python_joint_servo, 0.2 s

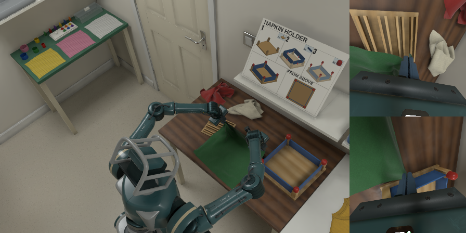R joints 103 20 -116 66 -87 61 -41, 654 -144 841, 37 -1 -93, 93 -3 37, 2. L joints 97 21 -105 65 -95 65 -45, 655 139 831, 37 0 -93, 93 -3 37, 2. Torso joints 265. Base. Camera -169 -654 2369, 33 53 -78, 73 -67 -14
right.servo_j([1.797, 0.350, -2.017, 1.150, -1.511, 1.066, -0.721])
right.gripper.move(0.002)
left.servo_j([1.686, 0.370, -1.840, 1.139, -1.659, 1.138, -0.781])
left.gripper.move(0.002)
torso.move(0.265)
base.move(0.000, 0.000, 0.000)

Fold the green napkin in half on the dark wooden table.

right.servo_j([1.843, 0.377, -2.019, 1.231, -1.517, 1.096, -0.661])
left.servo_j([1.715, 0.401, -1.835, 1.208, -1.658, 1.158, -0.766])
left.gripper.move(0.000)
